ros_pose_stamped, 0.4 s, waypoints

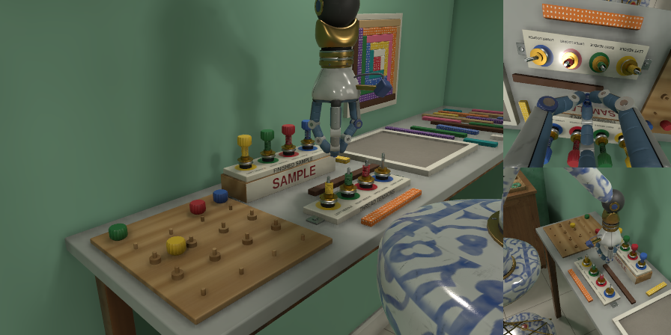R 482 -74 93, 0 -1 -100, 22 98 -1, 9, tips 0 -12 146, 10 6 146, -12 7 146. Base. Camera -80 468 314, 80 -51 -32, -54 -84 -4
pose: {position: {x: 0.4822, y: -0.0743, z: 0.0927}, orientation: {x: -0.111, y: -0.994, z: 0.003, w: 0.001}}
gripper: {position: 0.0095}
thumb: {thumb_x: 0.0000, thumb_y: -0.0118, thumb_z: 0.1460}
index: {index_x: 0.0105, index_y: 0.0061, index_z: 0.1460}
middle: {middle_x: -0.0123, middle_y: 0.0072, middle_z: 0.1462}
base: {forward: 0.0000, left: 0.0000, turn_left: 0.000}

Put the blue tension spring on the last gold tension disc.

pose: {position: {x: 0.4600, y: -0.1672, z: 0.0927}, orientation: {x: -0.154, y: -0.988, z: 0.002, w: 0.001}}
gripper: {position: 0.0000}
thumb: {thumb_x: 0.0000, thumb_y: -0.0082, thumb_z: 0.1442}
index: {index_x: 0.0053, index_y: 0.0034, index_z: 0.1433}
middle: {middle_x: -0.0066, middle_y: 0.0036, middle_z: 0.1432}
base: {forward: 0.0006, left: 0.0005, turn_left: 0.000}
